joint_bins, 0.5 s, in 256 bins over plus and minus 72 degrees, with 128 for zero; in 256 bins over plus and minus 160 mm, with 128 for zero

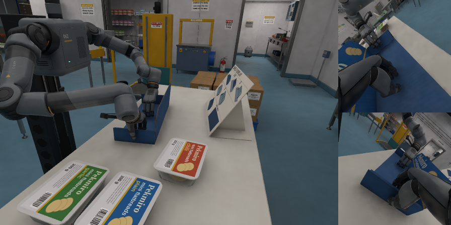R joints 14 53 -17 101 98 -78 -69, 486 -240 41, 0 15 -99, 0 99 15, 25, tips 17 27 123, 25 68 124, 6 69 124, -14 66 121. L joints 49 50 -68 108 82 -48 -32, 480 25 19, 1 0 -100, 0 100 0, 22, tips 17 -29 123, 25 -66 124, 6 -67 124, -14 -68 121. Torso joints 714. Base. Camera 716 -944 476, -11 90 -42, 99 13 3

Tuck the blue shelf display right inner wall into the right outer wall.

130 130 121 131 115 130 135 16 129 132 127 128 125 128 128 127 127 128 128 127 128 128 128 128 128 128 128 63 128 128 128 128 128 128 128 128 128 128 128 128 128 128 128 128
